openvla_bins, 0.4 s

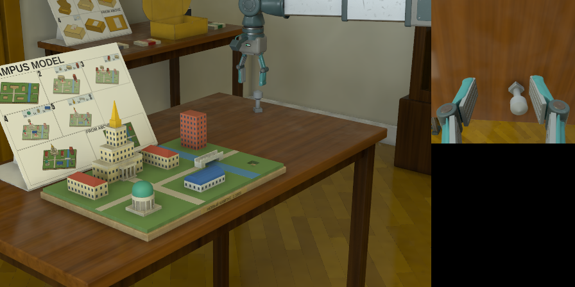R 109 -190 2122, 0 95 32, -83 -18 52, 58. Base. Camera 646, 0 -94 -33

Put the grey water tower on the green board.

141 125 175 129 126 127 154 128 128 128
